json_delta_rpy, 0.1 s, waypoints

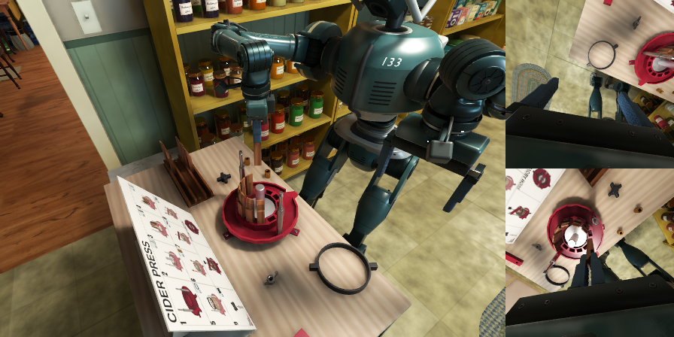R 437 -106 1040, -1 -1 -100, -65 -76 1, 6. L 400 269 1096, -1 0 -100, 0 -100 0, 110. Base. Camera 828 327 1438, -49 -57 -66, -74 67 -4

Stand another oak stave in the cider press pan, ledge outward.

{"right": {"position": {"x": 2.0, "y": -1.6, "z": -76.4}, "rotation": {"roll": 0.3, "pitch": -0.4, "yaw": -3.6}, "grip": 0.00}, "left": {"position": {"x": -0.1, "y": -0.3, "z": -0.2}, "rotation": {"roll": -0.1, "pitch": -0.5, "yaw": 0.0}}, "base": {"forward": 0.5, "left": 0.3, "turn_left": 0.0}}
